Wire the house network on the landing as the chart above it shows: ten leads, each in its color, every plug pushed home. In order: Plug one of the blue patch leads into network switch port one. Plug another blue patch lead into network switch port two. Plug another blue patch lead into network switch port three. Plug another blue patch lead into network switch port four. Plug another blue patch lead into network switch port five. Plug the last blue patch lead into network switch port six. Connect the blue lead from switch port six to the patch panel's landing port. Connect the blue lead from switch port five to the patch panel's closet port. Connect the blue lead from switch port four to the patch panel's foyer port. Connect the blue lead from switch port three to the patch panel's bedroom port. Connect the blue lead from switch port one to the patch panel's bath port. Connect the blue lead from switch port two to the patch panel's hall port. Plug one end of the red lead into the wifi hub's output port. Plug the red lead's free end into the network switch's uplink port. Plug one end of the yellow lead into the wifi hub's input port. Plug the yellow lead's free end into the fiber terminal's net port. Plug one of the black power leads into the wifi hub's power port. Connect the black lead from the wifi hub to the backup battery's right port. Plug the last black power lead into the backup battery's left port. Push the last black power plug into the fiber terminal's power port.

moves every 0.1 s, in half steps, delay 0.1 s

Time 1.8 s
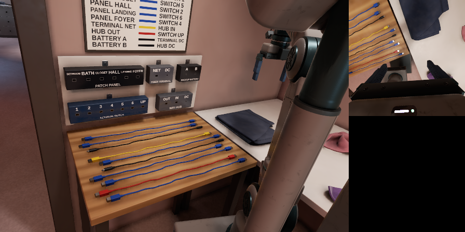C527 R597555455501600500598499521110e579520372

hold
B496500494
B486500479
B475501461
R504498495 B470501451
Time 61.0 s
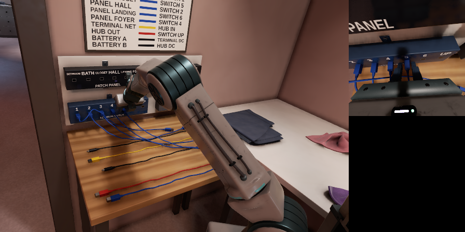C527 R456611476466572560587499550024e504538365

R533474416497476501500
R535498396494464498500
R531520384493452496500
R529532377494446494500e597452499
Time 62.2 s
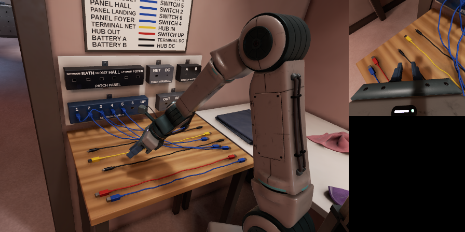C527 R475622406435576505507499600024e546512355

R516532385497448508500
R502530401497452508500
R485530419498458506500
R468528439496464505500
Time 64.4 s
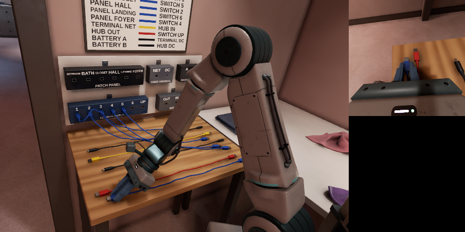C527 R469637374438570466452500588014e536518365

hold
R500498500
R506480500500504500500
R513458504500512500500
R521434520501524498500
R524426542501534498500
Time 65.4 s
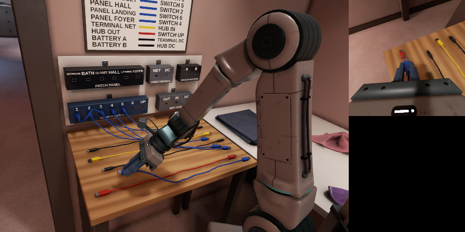C527 R475621389432572489485500599014e549510351

R516486628501554496500
R516486628501554496500
R518486628501552498500
R518484628500550500500
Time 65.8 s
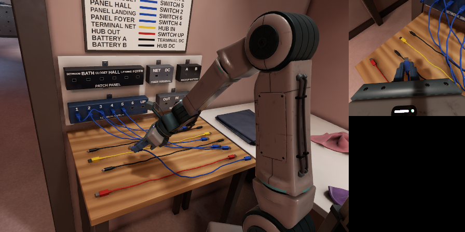C527 R479617416435574515524501597014e548511354

R518484628502550501500
R518486627504548501500
R517486626505546504500
R515486625505546504500
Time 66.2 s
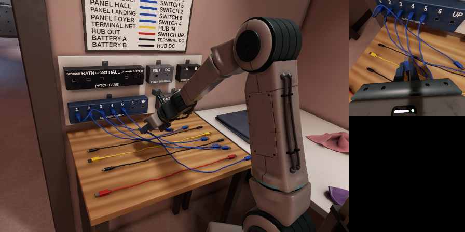C527 R482614443444574538556500583014e544514361

R500490612503542503500
R484494598504536501500
R463502578504530501500
R449508559504524501500
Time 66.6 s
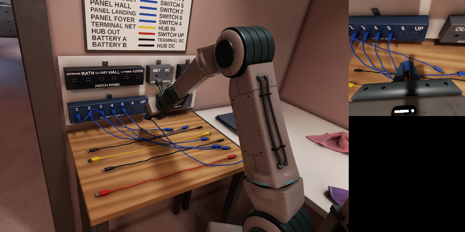C527 R483612467456572554578501562014e536520368

R440512541502516501500
R440512526503510499500
R455510514503506499500
R475506506500504500500
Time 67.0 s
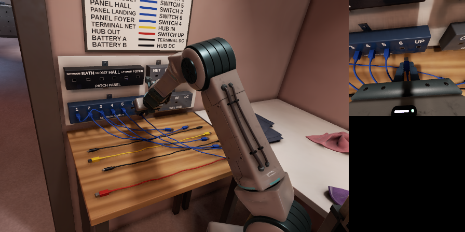C527 R472614476464571560586500551014e519529369

hold
hold
hold
R498500499
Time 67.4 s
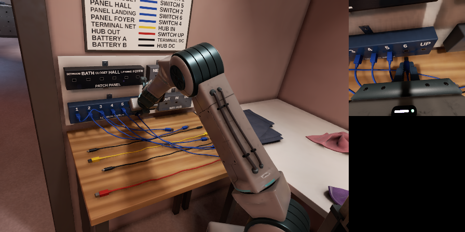C527 R469615477465571561587500550014e515531368

R497498503
R496494505498500499500
R496492507
R496494507498500499500
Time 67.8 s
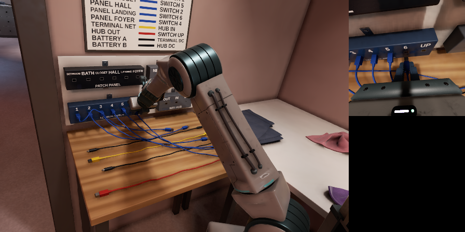C527 R468614478465571561587500550014e514532368

R497496509498500499500
R495496509
R495498509
R494500511
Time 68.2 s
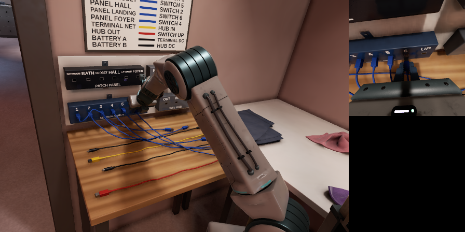C527 R467613480465572560587501550014e512533369

R494502511
R494502511
R494498511
R494498513
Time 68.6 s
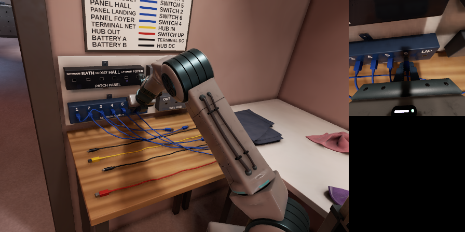C527 R466614481465573559587501550014e511535370

R490498518
R487498521
R485498527
R497502503502500501500
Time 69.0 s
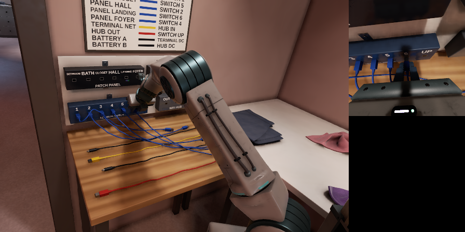C527 R466614481466574558586501550014e510537370

hold
hold
hold
R498500506502502501500
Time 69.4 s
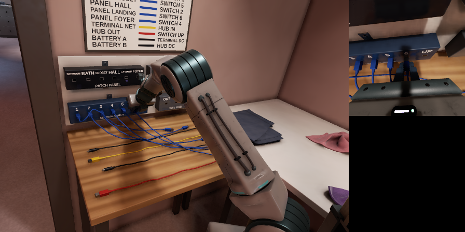C527 R466614481466574558586501550014e510536370

hold
R499498504504502501500
hold
R499496502
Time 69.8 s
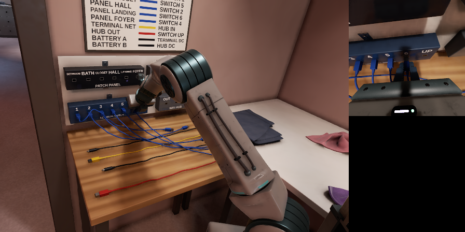C527 R466614481466573559587500550014e510536370

hold
hold
hold
R504500495
R508502488501500503500
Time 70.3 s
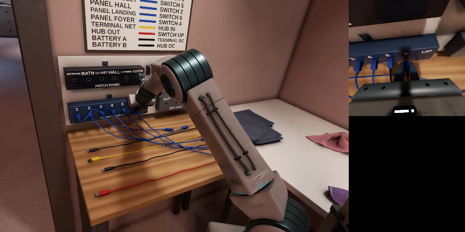C527 R466613481466573559587500549014e510535369

R510504482503500503500
R510506482504500501500
R509508486
R505506491502500501500
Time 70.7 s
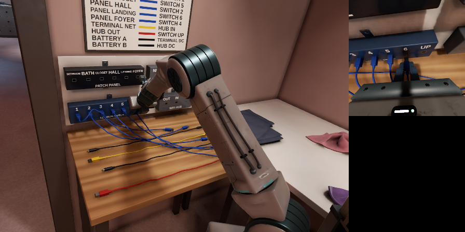C527 R468614478465571561587501549014e514532369

R502504494
hold
hold
hold
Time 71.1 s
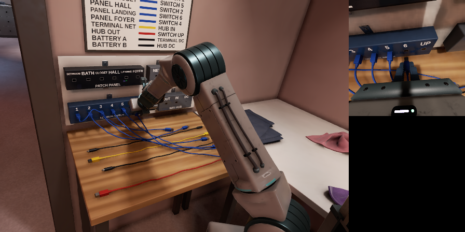C527 R469615477465570562587500549014e516531369

R499498502
R498496506
R497492508498498499500
R496492507496498499500
R496492507
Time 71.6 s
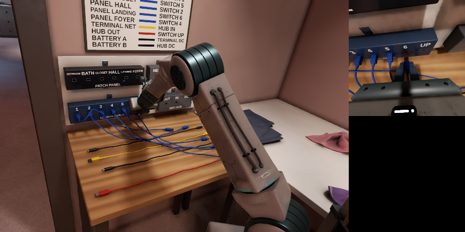C527 R468614478464571561587501550014e515531369

R494496506
R497496509499500497500
R494500511
R494500511
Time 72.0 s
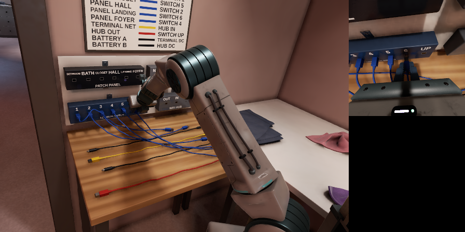C527 R468613480465572560586500550014e513533369

R494502511
R494500511
R494500511
R492500510
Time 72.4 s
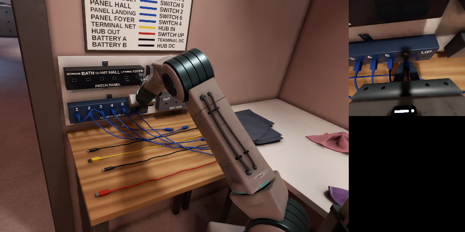C527 R466613482466572560587500550014e511535370

R492500512
R491500514
R491500514501500503500
R488500517
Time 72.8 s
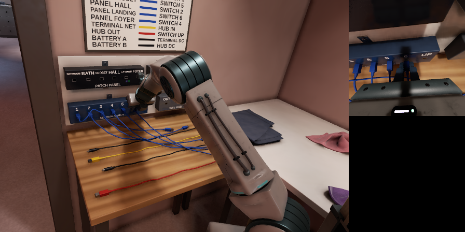C527 R466613483466573559587500550014e510537371

R487500519
R488500517
R487500521
R499504504500500500500
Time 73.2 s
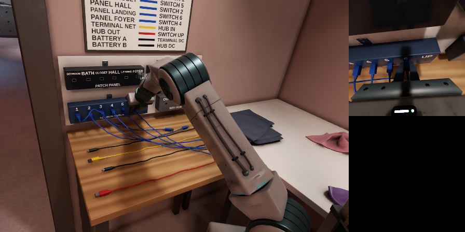C527 R465613484466573559587501550014e509538372

R497502503502500501500
hold
hold
hold
